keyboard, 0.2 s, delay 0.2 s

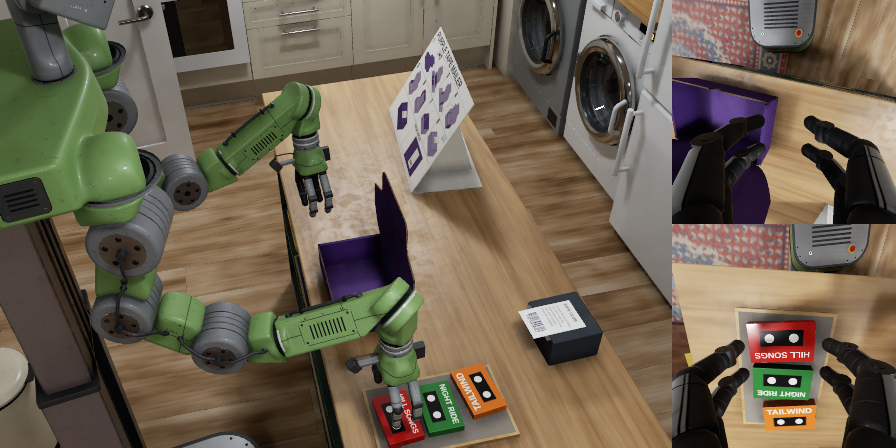R 50 1155 827, 0 100 0, -28 0 96, 86, tips 19 -52 147, 18 51 147, -18 51 147, -18 -51 147. L -106 1088 1324, 7 98 -19, -34 21 92, 43, tips 18 29 147, 18 -29 147, -18 -29 147, -18 29 147. Base. Camera 2112, -4 66 75, 100 5 0

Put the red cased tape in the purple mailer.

R> f2 s1 z39 thumb 0 -3 0 index 0 2 0 middle 0 2 0 ring 0 -2 0
